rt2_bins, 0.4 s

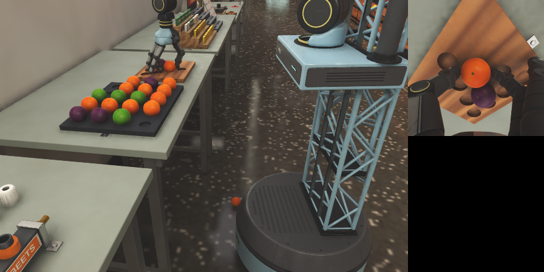R 620 -373 866, 0 0 -100, 87 50 0, 56, tips 0 -42 176, 30 104 173, 0 38 178, -30 95 176. Camera 448 1068 1318, 1 -86 -51, -100 0 -2

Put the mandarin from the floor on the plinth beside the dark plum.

0 123 128 145 128 128 128 140 128 124 128 128 139 121 128 132 128 128 146 118
